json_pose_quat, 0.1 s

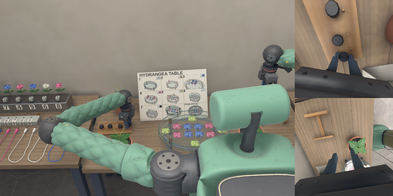R 629 -271 303, 0 0 -100, -100 -2 0, 39. L 737 463 25, 0 0 -100, 91 -42 0, 28. Camera -555 257 1168, 80 5 -59, 1 -100 -7
{"right": {"position": [0.629, -0.271, 0.303], "rotation": [0.001, 0.715, -0.699, 0.000], "gripper": 0.039}, "left": {"position": [0.737, 0.463, 0.025], "rotation": [0.001, 0.843, 0.538, 0.000], "gripper": 0.028}}

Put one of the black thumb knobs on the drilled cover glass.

{"right": {"rotation": [0.002, 0.776, -0.631, 0.000]}, "left": {"position": [0.737, 0.463, 0.039], "rotation": [0.002, 0.843, 0.538, 0.001], "gripper": 0.000}}
